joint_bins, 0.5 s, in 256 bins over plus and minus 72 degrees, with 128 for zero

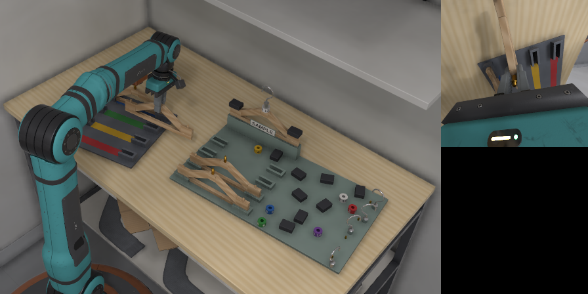R joints -3 0 104 3 84 -85, 619 36 126, -14 4 -99, -99 4 15, 11. Camera -612 -798 1376, 65 32 -69, 46 -89 3

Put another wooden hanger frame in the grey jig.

110 133 124 129 127 143 0
